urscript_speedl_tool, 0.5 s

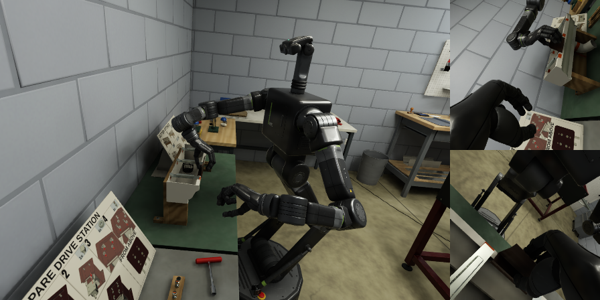R -50 523 989, -2 99 -15, 100 3 9, 23, tips 15 28 125, 21 66 125, 4 65 125, -13 65 122, -28 67 109. L 41 472 630, -70 71 10, 39 50 -77, 22, tips 15 -28 125, 24 -65 126, 6 -65 126, -10 -40 66, -22 -39 59. Base. Camera 772, 4 40 92, 100 -9 0

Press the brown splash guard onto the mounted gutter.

speedl(in_tool([-0.001, 0.001, -0.086, 0.00, 0.00, 0.00]), a=5) # right
rq_move(195) # right
set_thumb([0.000, 0.000, 0.000]) # right
set_index([0.000, 0.000, 0.000]) # right
set_middle([0.000, 0.000, 0.000]) # right
set_ring([0.000, 0.000, 0.000]) # right
set_little([0.000, 0.000, 0.000]) # right
speedl(in_tool([0.000, 0.000, 0.000, 0.00, 0.00, 0.00]), a=5) # left
rq_move(197) # left
set_thumb([0.000, 0.000, 0.000]) # left
set_index([0.000, 0.000, 0.000]) # left
set_middle([0.000, 0.000, 0.000]) # left
set_ring([0.000, 0.000, 0.000]) # left
set_little([0.000, 0.000, 0.000]) # left
set_base([0.000, 0.000, 0.000])
